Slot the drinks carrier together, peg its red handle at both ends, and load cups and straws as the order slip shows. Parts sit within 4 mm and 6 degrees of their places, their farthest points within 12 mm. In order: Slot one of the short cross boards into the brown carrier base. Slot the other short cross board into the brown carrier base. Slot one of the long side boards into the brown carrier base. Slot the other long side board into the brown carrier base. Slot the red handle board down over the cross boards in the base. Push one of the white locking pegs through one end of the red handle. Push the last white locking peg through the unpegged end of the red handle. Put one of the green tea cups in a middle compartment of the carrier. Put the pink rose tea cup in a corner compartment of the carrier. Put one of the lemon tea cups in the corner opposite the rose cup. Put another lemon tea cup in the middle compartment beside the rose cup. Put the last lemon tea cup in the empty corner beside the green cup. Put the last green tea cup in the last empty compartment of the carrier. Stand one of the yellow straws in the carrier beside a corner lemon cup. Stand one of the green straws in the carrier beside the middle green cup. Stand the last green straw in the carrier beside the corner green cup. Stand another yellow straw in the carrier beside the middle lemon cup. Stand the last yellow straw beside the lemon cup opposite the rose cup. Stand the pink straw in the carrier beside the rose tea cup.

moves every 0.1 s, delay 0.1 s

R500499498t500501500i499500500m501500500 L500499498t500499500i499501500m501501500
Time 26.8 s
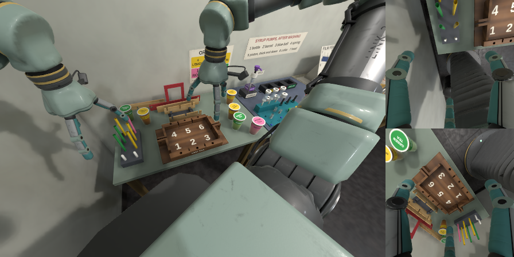C548 R518569347500600500425500434142t500418647i571541647m429541647e581489324 L432568311500600500575500566142t500582647i571459647m429459647e393518254 E459548

Rt500509500i492496500m508496500 L500499500500501500500t500491500i492505500m508505500
Rt500512500i490494500m510494500 L499500503500503500500t500488500i490506500m510506500
Rt500511500i491494500m509494500 L498502509500507500500t500489500i490506500m510506500
R500498499t500508499i491495499m509495499 L497504515500511500500t500492500i491505500m509505500
Rt500506500i491495500m509495500 L497506522501516500500t500494500i490505500m510505500
Rt500505500i491495500m509495500 L497508527501519500500t500495500i490505500m510505500
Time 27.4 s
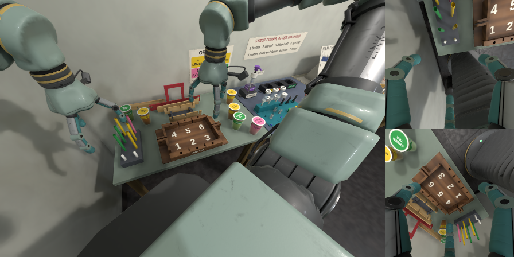C548 R518569347500600500425500434117t500433647i557533647m443533647e581489324 L431569315500600499580500559118t500568647i558467647m442467647e395519256 E459548

Rt500506500i490494500m510494500 L496509530501521500500t500495500i490505500m510505500
Rt500507500i490494500m510494500 L495510532500522500500t500493500i490506500m510506500
Rt500508500i490494500m510494500 L495509530500521500500t500492500i490506500m510506500
Rt500508500i490494500m510494500 L496508528501519500500t500492500i490506500m510506500
Rt500508500i490494500m510494500 L497506521501515500500t500492500i490506500m510506500
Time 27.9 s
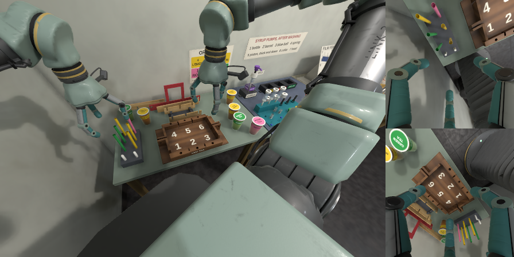C548 R517569347500600500425500434092t500441647i545526647m455526647e581489324 L430573327500600499594500535092t500559647i544474647m456474647e401520263 E459548

Rt500508500i490494500m510494500 L498504515501511500500t500492500i490506500m510506500
Rt500508500i489494500m511494500 L498502508t500491500i490506500m510506500
Rt500511500i489494500m511494500 L499500503501503500500t500489500i489506500m511506500
Rt500512500i489494500m511494500 Lt500488500i489507500m511507500
Rt500512500i490494500m510494500 Lt500488500i490506500m510506500
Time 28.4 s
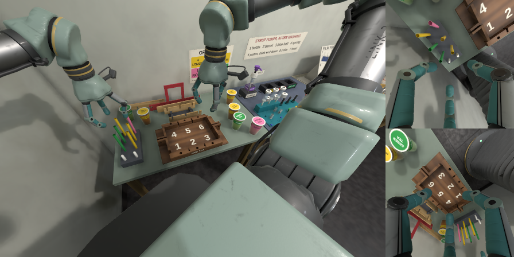C548 R517569347500600500425500434057t500456647i528517647m472517647e581489324 L429575334500600500598500521057t500544647i528483647m472483647e406521267 E459548

Rt500512500i495497500m505497500 Lt500487500i495503500m505503500
Rt500513500i496497500m504497500 Lt500487500i496502500m504502500
Rt500507500i498499499m502499499 Lt500496499i497502499m503502499
Rt500508497i487492495m513492495 Lt500492496i487508494m513508494
R500498497t500504500i499500500m501500500 L500498497t500495500i499500500m501500500
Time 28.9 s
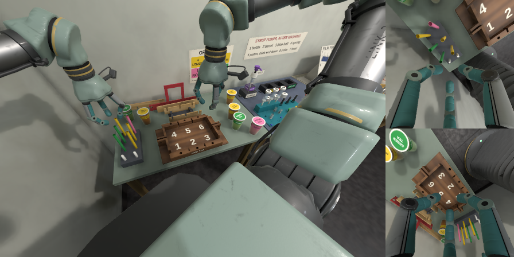C548 R517569347500600500425500434033t500473647i520512647m480512647e581489324 L429575334500600500598500520034t500528647i520488647m480488647e406521267 E459548

Rt500508498i492495497m508495497 L500497496t500492498i492504497m508504497
R500497497t500514495i486492492m514492492 Lt500487495i486508492m514508492
Rt500500501i504502501m496502501 Lt500500501i505498502m495498502
L500499498
Lt500507504
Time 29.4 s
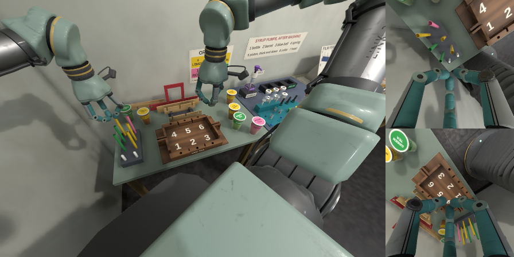C548 R517569347500600500425500434012t500483644i511506643m489506643e581489324 L429575333500600500598500520012t500518644i511494643m489494643e405521266 E459548

Li506496502
R501499499
R502498499
R505498501500500501500
R507497502501500502500
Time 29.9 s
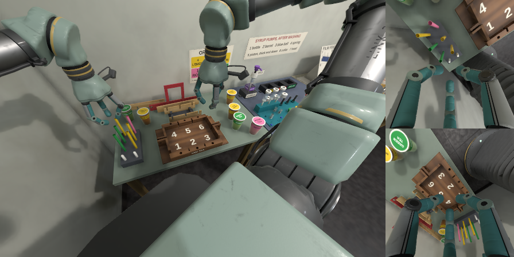C548 R518569347500600500425500434029t500478647i519511646m481511646e582489324 L429575333500600500598500520030t500523647i520488647m480489647e405521266 E459548

R510496504501500503500
R512496505501499504500
R515496506500499505500
R516497507500498505500
R518498507500498506500
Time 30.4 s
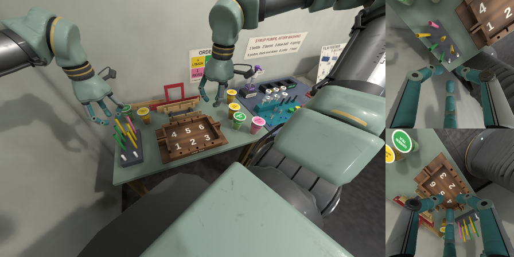C548 R522568349495600500425496433029t500478647i519511646m481511646e588493322 L429575333500600500598500520030t500523647i520488647m480489647e405521266 E459548

R519499507500497506500
R519500507500497507500
R519502507499496508500
R518505507499495509500
R516508506499493510500e526536499
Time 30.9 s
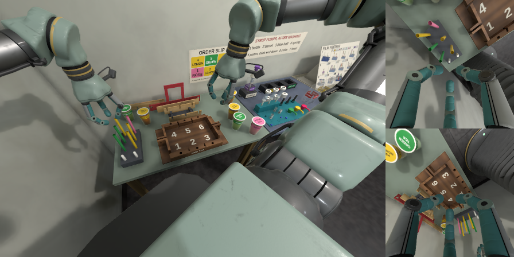C548 R529568353485599499429489431029t500477647i519511646m481511646e599501319 L429575333500600500598500520030t500523647i520488647m480489647e405521266 E459548

R513510505499491510500e524541502
R509512504499489510500e521544505
R505514504499488510500e516546508
R500516504500486511500e512547510
R495517503500484511500e508547512
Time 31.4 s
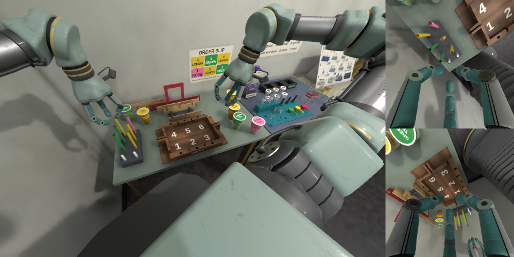C548 R534573356471595494441477422029t500477647i519511646m481511646e609518319 L429575333500600500598500520030t500523647i520488647m480489647e405521266 E459548

R489517502501482511500e502546516
R484517501501480510500e497544519
R478515500502479510500e491543523
R474513500503477510500e486541526
R469510500504476509500e480537528
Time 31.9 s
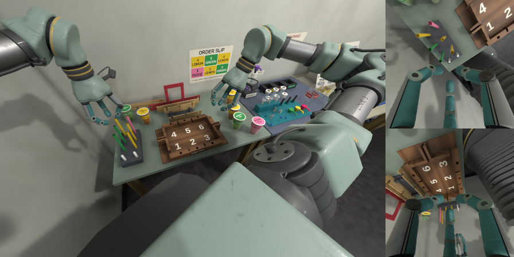C548 R529580357458590486468471410029t500477647i519511646m481511646e610536324 L429575333500600500598500520030t500523647i520488647m480489647e405521266 E459548

R466508499505474508500
R464505498507473507500e471526532
R463503498508473506500e467518531 Le502500501
R463500497509472504500e465510530 Le502500501
R463498497510472502500e462504531
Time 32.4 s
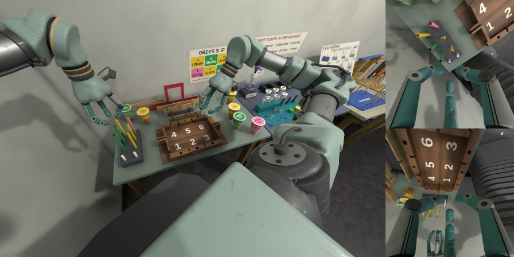C548 R515584357455586476506476403029t500477647i519511646m481511646e601549336 L429575333500600500598500520030t500523647i520488647m480489647e405521266 E459548

R463495497512470501500e458497531 Le503501502
R468494497512472499500e460491526 Le503500502
R472494498513473497500e462487522
R476492499513474496500e462482520
R479491500513475495500e464478517
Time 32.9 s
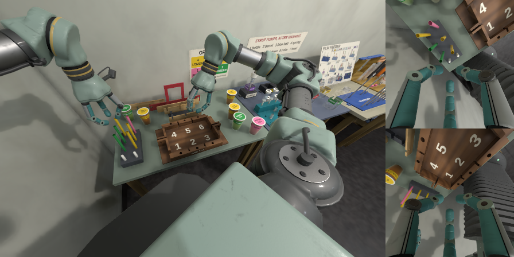C548 R500583356467591474548492413029t500477647i519511646m481511646e582546349 L429575333500600500598500520030t500523647i520488647m480489647e405520266 E459548

R482489501513477494500e466475514
R485488502513479493500e468473511 Le502505504
R488487503513481492500e472473508
R491486504512482492500e473473506
R493485504511484492500e476474504
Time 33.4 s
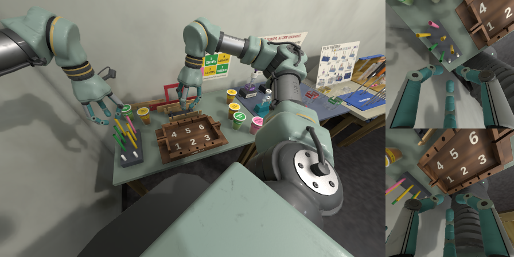C548 R494580358482597482571500430029t500477647i519511646m481511646e572537353 L429575333500600500598500520030t500523647i520488647m480489647e405521266 E459548

R495485505510486493500e480476502
R497486505510489493500e483477500
R498487504508491494500e486479499
R499488503507492495500e486482499
R499489502506494496500e490486499
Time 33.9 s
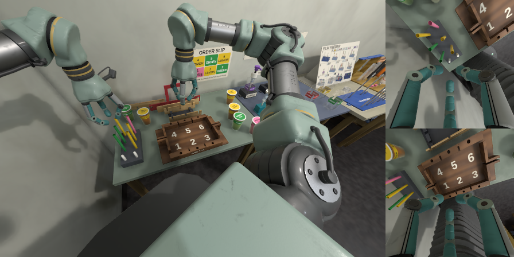C548 R493575361495600494584501446029t500477647i519511646m481511646e564527353 L429575333500600500598500520030t500523647i520488647m480489647e405521266 E459548

R500491501505495496500e492488499
R500494501
R500496500
hold
hold
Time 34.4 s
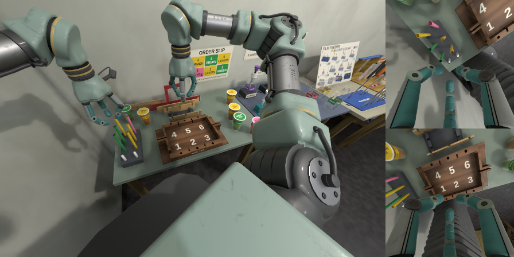C548 R493572362500600500587500451029t500477647i519511646m481511646e562522353 L429575333500600500598500520030t500523647i520488647m480489647e405521266 E459548

hold
B502498496
B508492484
R500499499500499500500 B517482467
B525473450
B531465437
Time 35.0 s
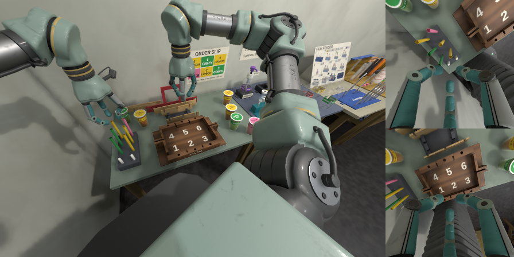C548 R493571363500600501588500452029t500477647i519511646m481511646e565522357 L429575334501600501598499520030t500523647i520488647m480489647e407522273 E459548

B535461429
B536459427
B534462430
B529466438
B524474450
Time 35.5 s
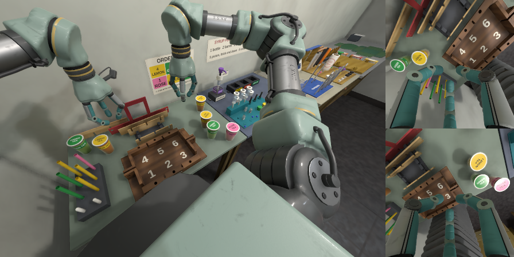C549 R493572362500600499588500452029t500477647i519511646m481511646e565522352 L429575333500600500598500520030t500523647i520488647m480489647e406521269 E459548

B516482467
B508492485
hold
hold
hold
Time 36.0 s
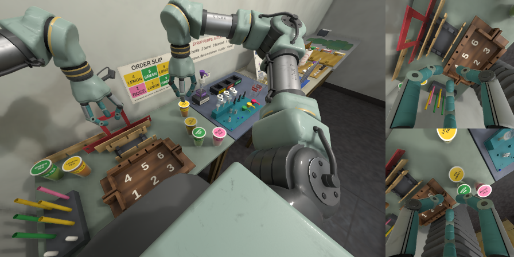C549 R492572361500600500588500452029t500477647i519511646m481511646e561522351 L429575332500600500598500520030t500523647i520488647m480489647e404521264 E459548

hold
hold
hold
hold
hold
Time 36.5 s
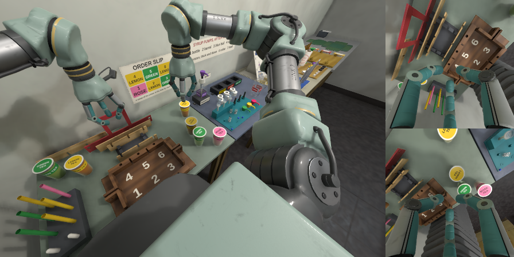C548 R493572362500600499588500452029t500477647i519511646m481511646e562522352 L429575333500600500598500520030t500523647i520488647m480489647e405521266 E459548

R500498497 L500499497
R500504499e498506501 L500504498e503507503
R501513500e498514501 L501513499e503515503
R500522499e498523501 L500522499e502524503
R500528499e498528501 L500528499e501529502
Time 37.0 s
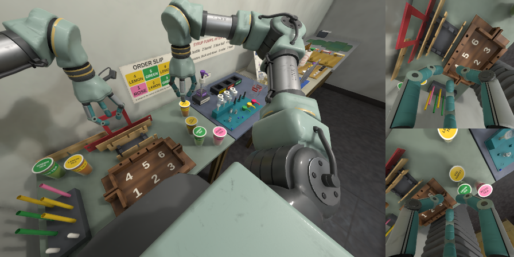C548 R493572362500600500588500452029t500477647i519511646m481511646e562522353 L429576333500600501598500520030t500523647i520488647m480489647e405522266 E459548

R499528498e498529501 L500528498e501530502
R500525498e498527501 L500525498e502528502
R500516498e498521500 L500517498e503522502
hold
hold
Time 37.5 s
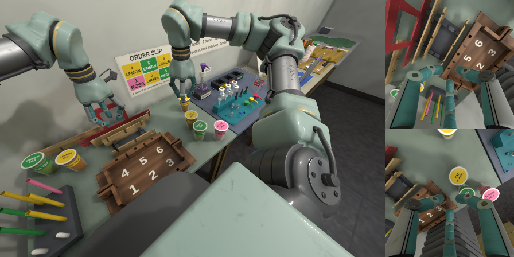C548 R493573362500600500588500452029t500477647i519511646m481511646e562523353 L429576333500600500598500520030t500523647i520488647m480489647e405522266 E459548

hold
R500499498
hold
hold
E507501
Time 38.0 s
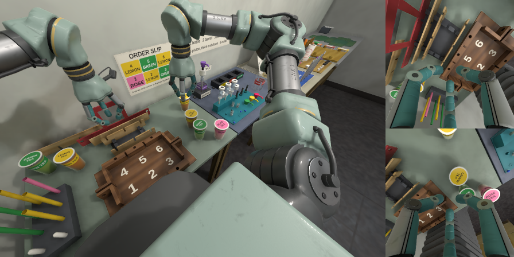C548 R493572362500600500588500452029t500477647i519511646m481511646e562522353 L429575333500600500598500520030t500523647i520488647m480489647e405521266 E459548

E529504
E562509
E596514
L500499498 E620517
E626518
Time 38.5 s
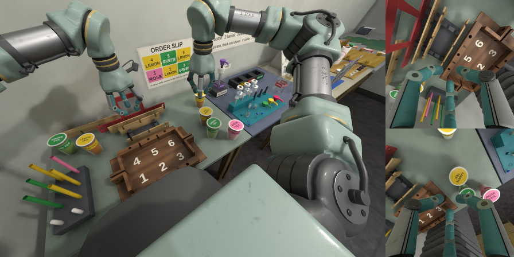C550 R525571361500600500574500432029t500477647i519511646m481511646e590522335 L456575348500600500600500496030t500523647i520488647m480489647e417521289 E473550

E612516
E580511
hold
hold
hold
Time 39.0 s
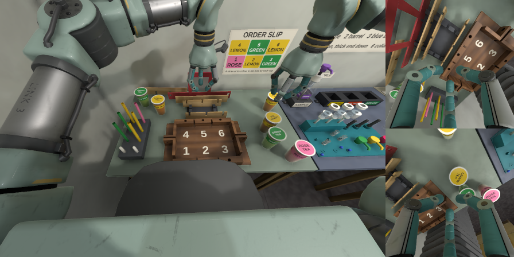C554 R581570338500600500535500406029t500477647i519511646m481511646e627520286 L514574357501600500588500452030t500523647i520488647m480489647e452520322 E499554

hold
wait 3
L499504498
L499511498
L500524499
L501536499
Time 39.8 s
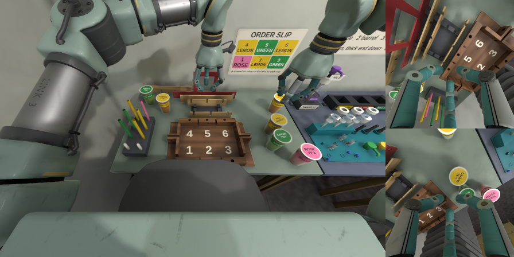C554 R582570337500600500534500406029t500477647i519511646m481511646e628520284 L516576357501600500587500450030t500523647i520488647m480489647e453522323 E500554

L502549499500501500500
L502556499
L502556499
L502551499
L502538499
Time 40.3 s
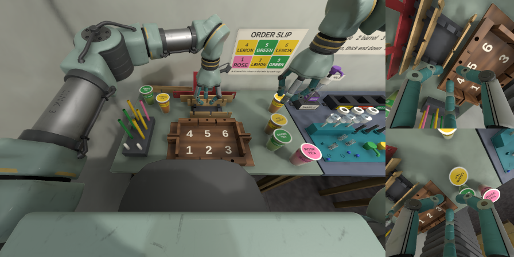C554 R582570337500600500534500406029t500477647i519511646m481511646e628520284 L517595357500600500586500450030t500523647i520488647m480489647e453533326 E500554

L501525498500501500500
L500512499
hold
L499500499
hold
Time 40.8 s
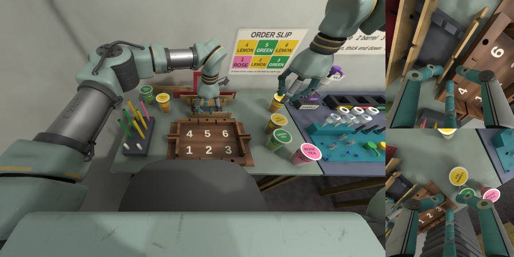C554 R582570337500600500534500406029t500477647i519511646m481511646e628520284 L517606357500600500586500449030t500523647i520488647m480489647e454540327 E500554

hold
L499502499
L499507499501499500500
L499514499
L499519499t500496500i496502500m505502500
L499518499t500495500i495503500
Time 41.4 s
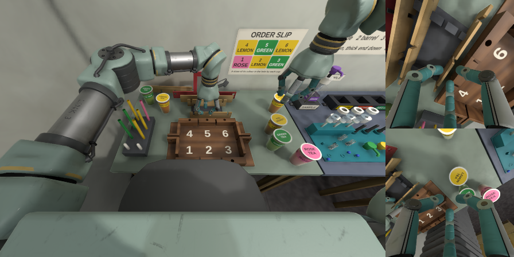C554 R582570337500600500534500406029t500477647i519511646m481511646e628520284 L517610357500600501586500450029t500522647i520488647m480489647e454542327 E500554

L500514499t500495500m505503500
Lt500495500i495503500m505503500
Lt500495500i495503500m505503500
Lt500495500i495503500m506503500
Lt500495500i495503499m506503499
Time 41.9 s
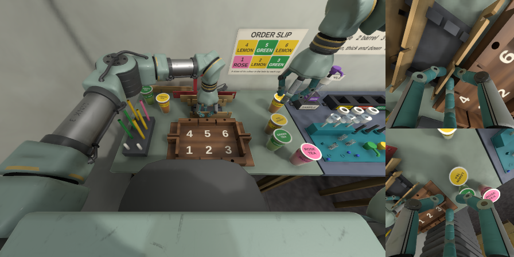C554 R582570337500600500534500406029t500477647i519511646m481511646e628520284 L518614357500600501586500450014t500515647i513492647m487493647e454545327 E500554

Lt500495500i495503499m506503499
Lt500495500i499501499m502501499
Lt500494499
Lt500494499
Lt500494497i491505496m508504496
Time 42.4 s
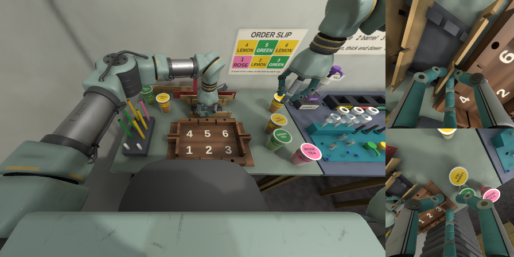C554 R582570337500600500534500406029t500477647i519511646m481511646e628520284 L518614357500600501586500450006t500508647i512492647m491495647e454545327 E500554

L498498499t500484490i477514485m521512485
L498492499t500475481i466521471m532518472
L499485499t500472478i464522465m533519467
L499473499t500473479i464522466m533518468e500488499
L499466498500499500500
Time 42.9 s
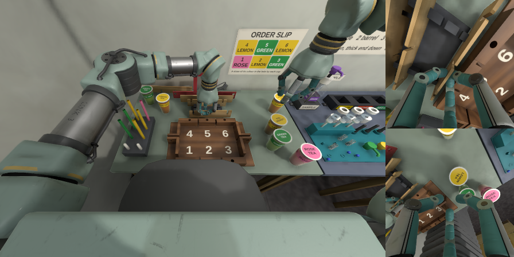C554 R582570337500600500534500406029t500477647i519511646m481511646e628520284 L517610357500600501586500450000t500506645i510493646m495498645e454543327 E500554

L498461495501495500500
L497464490501491501500i465522467
L497473484501484501500
L496484480501480501500
L495493477501476501500
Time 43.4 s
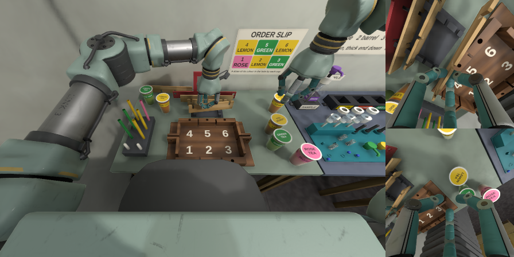C554 R582570337500600500534500406029t500477647i519511646m481511646e628520284 L517598354499600502592502460000t500506645i510493646m494498645e452535326 E500554

L495496477501476501500
L495496476501475501500
L495496476501475501500
L495496476501475501500
L495496476501475501500
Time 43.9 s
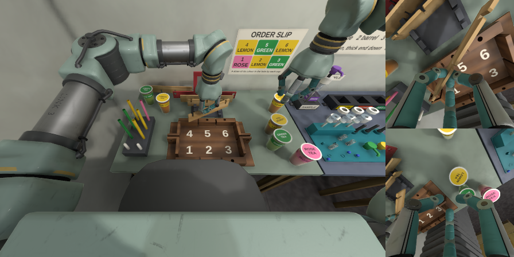C554 R582570337500600500534500406029t500477647i519511646m481511646e628520284 L515596345497600503600503495000t500506645i510493646m494498645e449535326 E500554

L495495476501475501500e498507501
L495495477501475501500e498507501
L495496477500475501500
L495496477501475501500
L495496476501475501500
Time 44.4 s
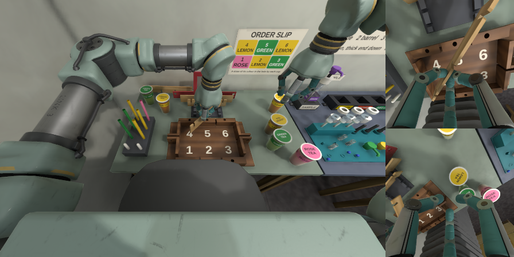C554 R582570337500600500534500406029t500477647i519511646m481511646e628520284 L513595336494600502595505531000t500506645i510493646m494498645e447537327 E500554

L496495476501475502500
L496495476501475501500
L495496476501475502500
L495496476501475501500
L495496477501475501500
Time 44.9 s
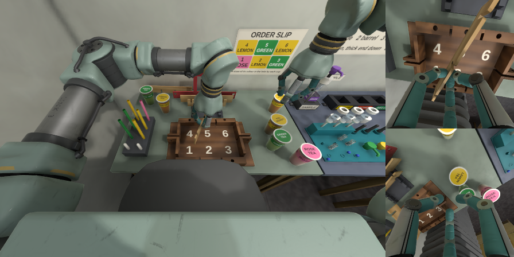C554 R582570337500600500534500406029t500477647i519511646m481511646e628520284 L511594325491600502575506565000t500506645i510493646m494498645e446538327 E500554

L495497477501476501500
L495500479501477501500
L496512482501482501500
L497523487500486501500
Re499500501 L498528492e502528501
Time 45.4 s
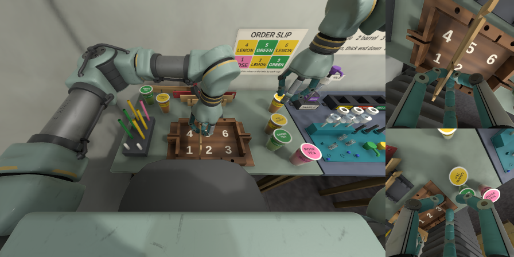C554 R582570337500600500534500406029t500477647i519511646m481511646e628520284 L510595318490599500554505584000t500506645i510493646m494498645e447541327 E500554

L499524496
L499515498
L499506499501500500500
hold
hold
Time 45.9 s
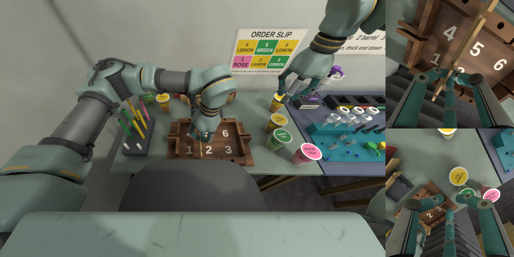C554 R582570337500600500534500406029t500477647i519511646m481511646e628520284 L510603316489599500550506587000t500506645i510493646m494498645e447549327 E500554

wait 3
L500500499500501501500
L500501500
L501501500501503502500
L501502500501503502500
L500502500
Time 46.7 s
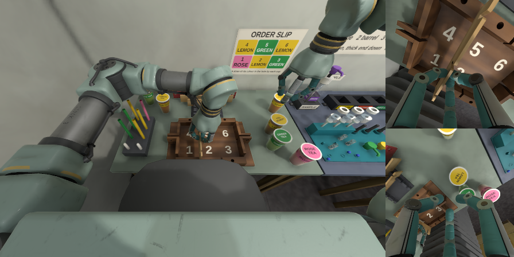C554 R582570337500600500534500406029t500477647i519511646m481511646e628520284 L510603317488599501551506586000t500506645i510493646m494498645e449548327 E500554

L500503499
L500502499
L501502499
L502501499500500498500
L502500499500500497500
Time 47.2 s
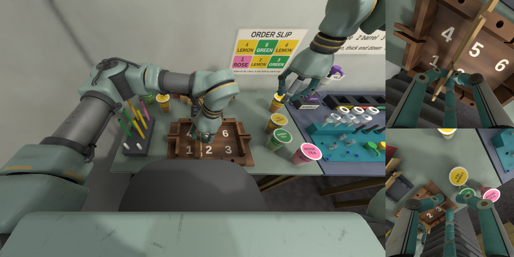C554 R582570337500600500534500406029t500477647i519511646m481511646e628520284 L510605317487599501552506585000t500506645i510493646m494498645e449549327 E500554

L499500499500500495500
L495501499501500494500m532518469
L493502499501500493500
L494504499500500494500
L496505499500500496500
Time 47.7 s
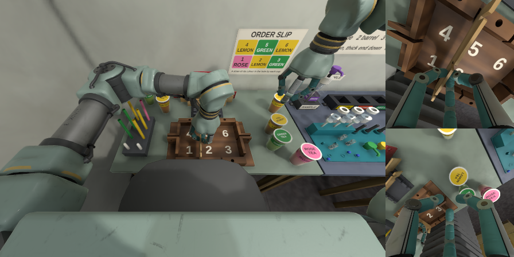C554 R582570337500600500534500406029t500477647i519511646m481511646e628520284 L510606317494600502553502585000t500506645i510493646m495498645e444553327 E500554

L498506499
L499506499
L499506499
L499506499
L499506499
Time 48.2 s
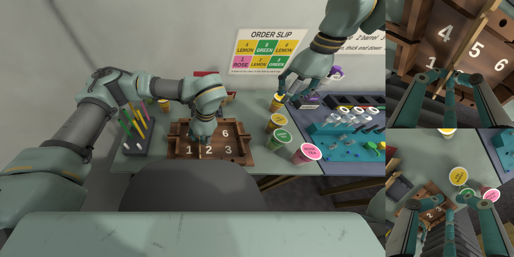C554 R582570337500600500534500406029t500477647i519511646m481511646e628520284 L510609317497600502553500585000t500506645i510493646m494498645e443555327 E500554

L499507499
L499507499t500474480
L499499499
hold
hold
